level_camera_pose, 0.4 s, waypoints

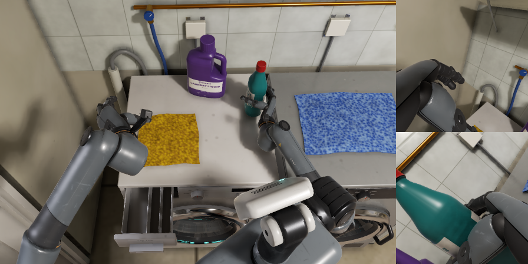R 215 1044 899, -62 0 79, 79 0 62, 96, tips 17 -10 123, 29 103 124, 6 103 125, -18 103 121. L -190 726 559, 27 64 72, 89 12 -43, 92, tips 17 8 123, 28 -99 125, 6 -101 125, -17 -101 121. Camera 1156, -1 83 56, 100 1 0
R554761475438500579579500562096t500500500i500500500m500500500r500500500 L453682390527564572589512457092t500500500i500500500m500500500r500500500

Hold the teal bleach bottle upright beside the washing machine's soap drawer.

R554761475438501578578500562081t500509501i500493500m500493500r500493500 L457684389533572562581512443060t500483501i499516500m500517500r501513500
